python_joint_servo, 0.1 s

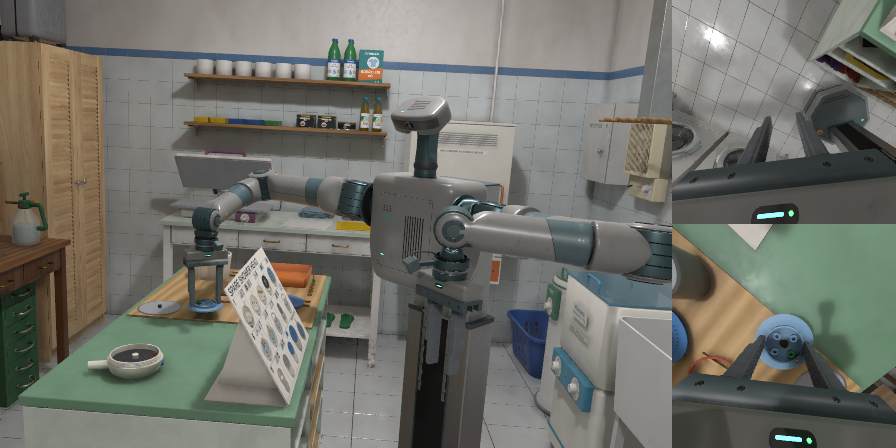R joints 103 87 -117 117 -96 77 -47, 423 -529 59, 0 0 -100, 98 -22 0, 71. L joints 108 75 -100 128 -82 93 -136, 437 393 201, 0 0 -100, -17 -99 0, 44. Torso joints 735. Base. Camera 1272 1002 640, -66 -73 -18, -75 66 5
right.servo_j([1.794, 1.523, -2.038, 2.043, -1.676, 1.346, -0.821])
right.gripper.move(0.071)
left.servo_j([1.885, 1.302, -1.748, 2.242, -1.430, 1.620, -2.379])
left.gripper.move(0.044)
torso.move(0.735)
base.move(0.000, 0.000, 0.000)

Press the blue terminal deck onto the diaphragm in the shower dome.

right.servo_j([1.846, 1.368, -2.099, 2.001, -1.631, 1.312, -0.357])
right.gripper.move(0.061)
left.servo_j([1.887, 1.303, -1.749, 2.243, -1.429, 1.620, -2.379])
